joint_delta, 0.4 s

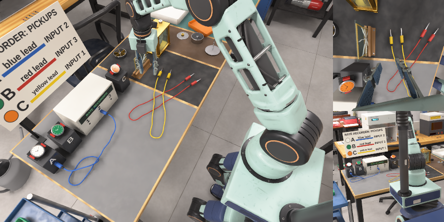R joints 11 41 -12 83 9 58 45, 568 -185 106, -1 0 -100, -94 -33 1, 48. Torso joints 372. Base. Camera 171 332 745, 29 -47 -83, -87 -48 -3

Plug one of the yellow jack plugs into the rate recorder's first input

R558559482463524481506500
